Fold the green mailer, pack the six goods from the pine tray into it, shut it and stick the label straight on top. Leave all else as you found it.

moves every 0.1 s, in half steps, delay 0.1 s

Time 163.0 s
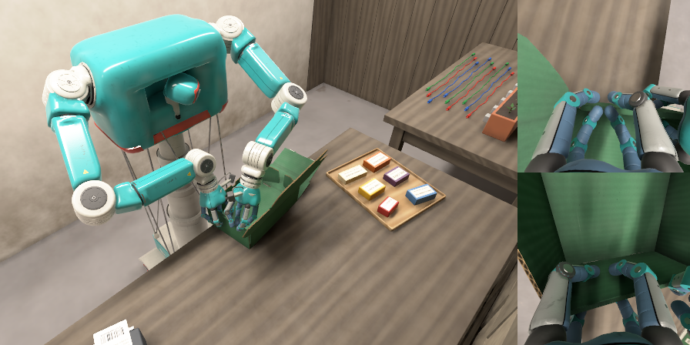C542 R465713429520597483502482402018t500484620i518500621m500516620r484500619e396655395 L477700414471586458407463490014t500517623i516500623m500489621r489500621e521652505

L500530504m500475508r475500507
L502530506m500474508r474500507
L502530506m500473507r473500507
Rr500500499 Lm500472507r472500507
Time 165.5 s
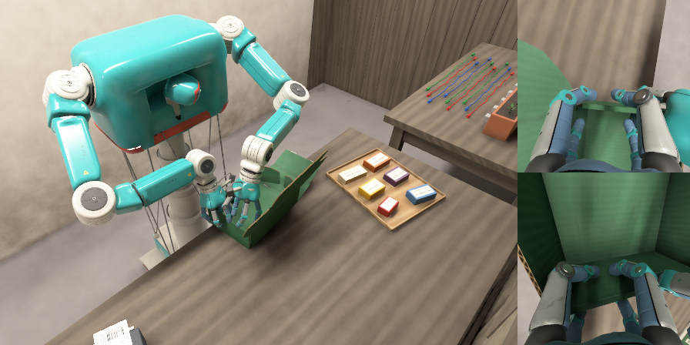C542 R465713429519597483502483402018t500484619i519500622m500516620r485500619e396655395 L477694415471586459408464489055t500522623i522500623m500454627r446500626e522649504

R514494490522490524500t500498500i502500500m500502500r498500500 L557462579r528500497e557496575
R514494490522490526500 L561466587500502502500m500508498r518500497
R510494492518494518500t500502500i498500500m500499500r502500499 L557472595496502502500m500504499
R504496496508498508500t500502500i499500500m500499500r502500500 L555482609492502504500
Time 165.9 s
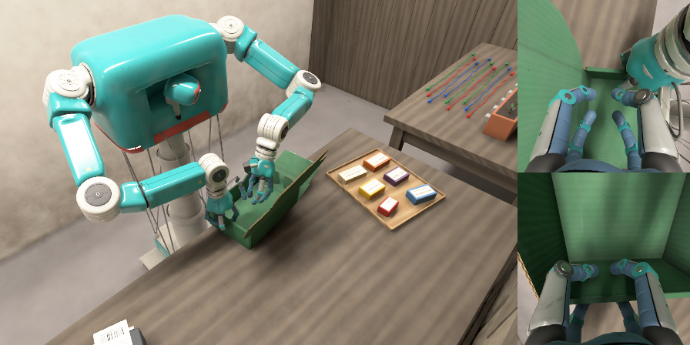C542 R468712427503600498510498400022t500482619i520500622m500518620r483500619e401652395 L490686431470586458408463490034t500523623i522500623m500476623r475500623e533648518

Rt500493504i502500502m500505503r493500504 L555488619492504508500
Rt500499501i492500497m500494498r503500500 L553490621490504510500
Rt500514493i474500485m500476486r522500488 L553492621490504508500
Rt500528481i461500467m500461468r538500469 L553494621490502508500
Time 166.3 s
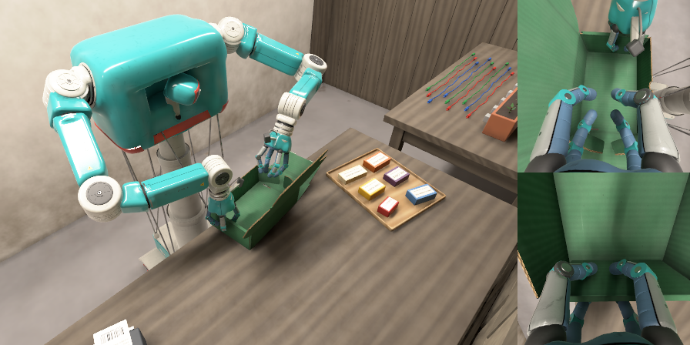C542 R468712426501600500510500401022t500481621i517500621m500516621r483500621e402652395 L502684457465581452410457495032t500523623i522500623m500477623r477500623e542646548

Rt500520487i471500478m500472478r528500479 L555494621488502508500
Rt500523482i465500467m500465467r533500469 L555496619488504508500
Rt500522483 L559502615488504510500
L565514611486504512500
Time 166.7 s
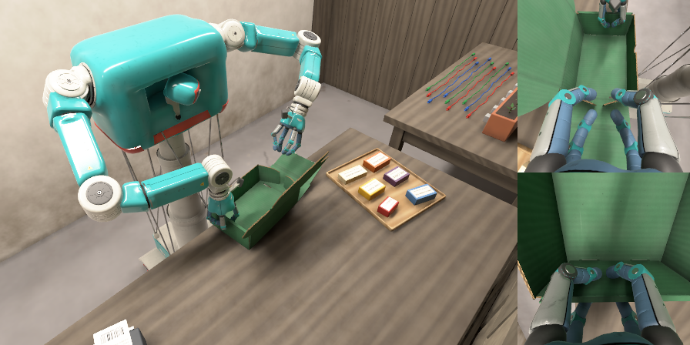C542 R468712426501600500510500401011t500487618i513500620m500512619r488500619e402652395 L513683479460575447412452500032t500523623i522500623m500477623r477500623e540637580

L571526609482504512500
L573532605482504512500e451504571
L569538601482504512500
L565548597482504514500
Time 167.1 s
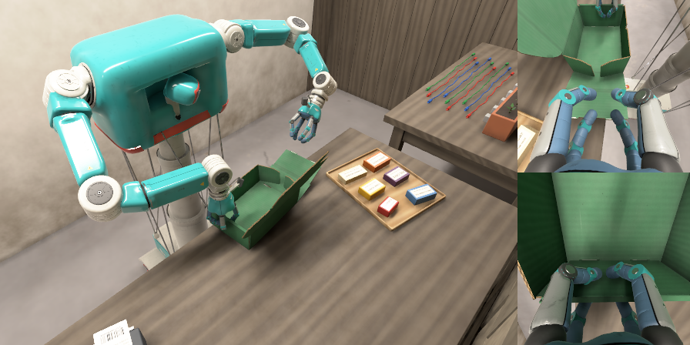C542 R468712426501600500510499401011t500488618i513500620m500512619r488500619e402652395 L530689506451562439418444509032t500523623i522500623m500477623r477500623e531631601

L549562575484504510500
R498498500502500500500 L522580536492502506500
R498498500 L500592504
L490594492
